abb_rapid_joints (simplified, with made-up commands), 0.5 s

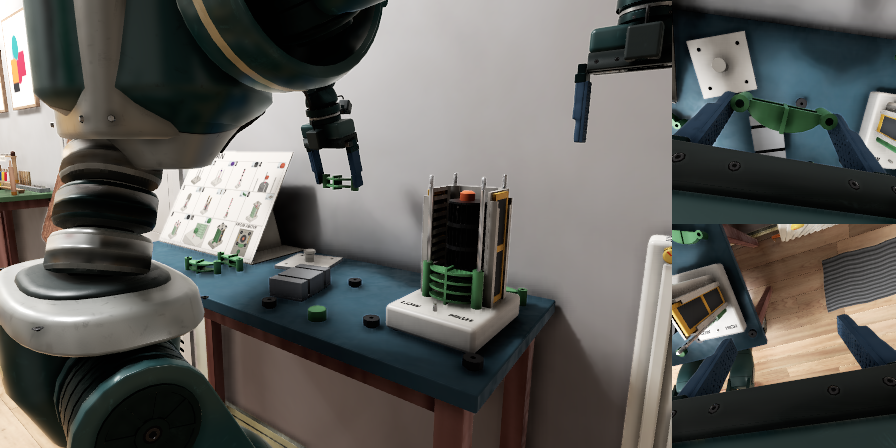R joints 121 70 -113 100 -78 95 -157, 433 -388 301, 0 0 -100, 10 -99 0, 108. L joints 105 39 -108 121 -102 75 86, 428 126 218, 29 1 -96, 3 -100 -1, 99. Torso joints 398. Base. Camera -184 -521 285, 67 72 -18, 73 -68 0
T_ROB_R: MoveAbsJ [121.1,69.6,-113.0,99.8,-78.5,94.7,-157.3], v10, fine, tool0;
T_ROB_R: g_MoveTo 108.3;
T_ROB_L: MoveAbsJ [104.8,38.8,-107.8,121.1,-101.6,75.3,85.6], v10, fine, tool0;
T_ROB_L: g_MoveTo 99.3;
Set_torso [398.5];
Set_base [0.0,0.0,0.0];

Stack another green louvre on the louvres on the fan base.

T_ROB_R: MoveAbsJ [121.2,69.6,-113.0,99.9,-78.5,94.7,-157.2], v10, fine, tool0;
T_ROB_L: MoveAbsJ [106.8,13.1,-100.0,107.7,-92.8,81.4,98.4], v300, fine, tool0;
T_ROB_L: g_MoveTo 96.3;
Set_base [-0.1,0.0,0.0];
